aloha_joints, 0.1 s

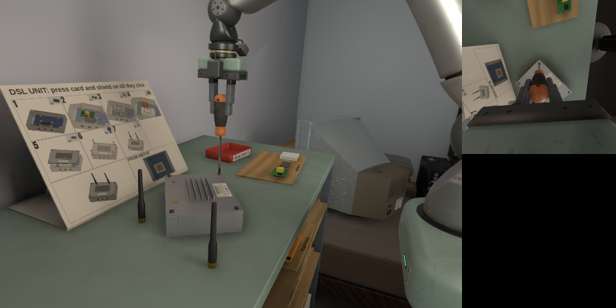R joints 15 24 16 92 -7 65 95, 566 -30 216, 0 0 -100, -100 6 0, 31. Torso joints 476. Base. Camera 228 651 322, 39 -88 -28, -91 -42 4
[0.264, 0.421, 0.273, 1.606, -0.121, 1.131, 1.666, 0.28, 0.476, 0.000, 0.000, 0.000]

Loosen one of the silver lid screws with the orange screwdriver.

[0.330, 0.432, 0.361, 1.611, -0.163, 1.129, 1.191, 0.20, 0.476, 0.000, 0.000, 0.000]
